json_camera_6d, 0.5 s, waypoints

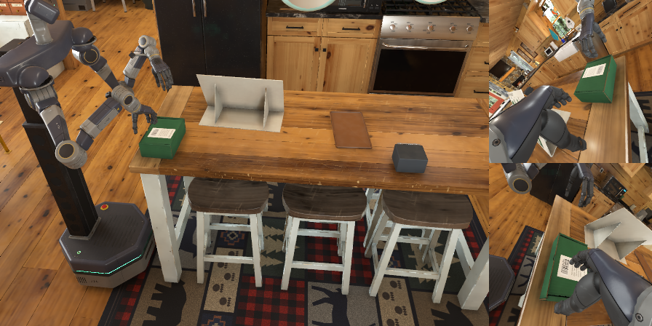R -457 -167 1855, -5 79 61, 45 -53 72, 84, tips 15 -3 125, 21 96 125, 4 97 125, -13 97 121, -27 93 108. L -420 -390 2100, 15 89 43, -50 -31 81, 83, tips 15 2 125, 21 -95 126, 4 -96 125, -13 -96 122, -28 -97 106. Base. Camera 1170, -2 -78 -62
{"right": {"position": [-0.457, -0.167, 1.855], "rotation": [-0.893, -0.310, 0.327, 0.447, -0.527, 0.723], "gripper": 0.084, "thumb": [0.015, -0.003, 0.125], "index": [0.021, 0.096, 0.125], "middle": [0.004, 0.097, 0.125], "ring": [-0.013, 0.097, 0.121], "little": [-0.027, 0.093, 0.108]}, "left": {"position": [-0.420, -0.390, 2.100], "rotation": [-0.856, 0.336, -0.393, -0.495, -0.313, 0.810], "gripper": 0.083, "thumb": [0.015, 0.002, 0.125], "index": [0.021, -0.095, 0.126], "middle": [0.004, -0.096, 0.125], "ring": [-0.013, -0.096, 0.122], "little": [-0.028, -0.097, 0.106]}, "base": [0.000, 0.000, 0.000]}

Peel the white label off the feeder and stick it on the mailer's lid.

{"right": {"position": [-0.496, -0.088, 1.728], "rotation": [-0.674, -0.449, 0.587, 0.714, -0.599, 0.362], "gripper": 0.084, "thumb": [0.015, -0.003, 0.125], "index": [0.021, 0.096, 0.125], "middle": [0.004, 0.097, 0.125], "ring": [-0.013, 0.097, 0.121], "little": [-0.027, 0.097, 0.106]}, "left": {"position": [-0.421, -0.389, 2.098], "rotation": [-0.856, 0.336, -0.393, -0.495, -0.314, 0.810], "gripper": 0.083, "thumb": [0.015, 0.002, 0.125], "index": [0.021, -0.095, 0.125], "middle": [0.004, -0.095, 0.125], "ring": [-0.013, -0.096, 0.122], "little": [-0.028, -0.097, 0.106]}, "base": [0.000, 0.000, 0.000]}
